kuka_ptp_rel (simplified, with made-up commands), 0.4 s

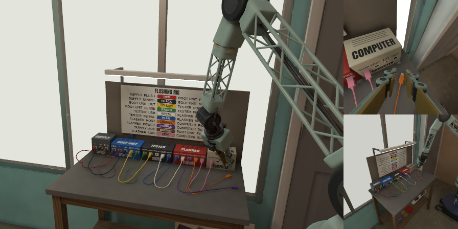R joints 55 46 120 92 -33 -24, 301 -694 91, -33 -47 -82, -81 59 -1, 26. Torso joints 149. Camera 386 554 694, 16 -94 -28, -98 -18 4

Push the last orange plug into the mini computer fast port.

PTP_REL {A1 0.03, A2 0.16, A3 -0.30, A4 2.26, A5 -0.58, A6 -0.29}
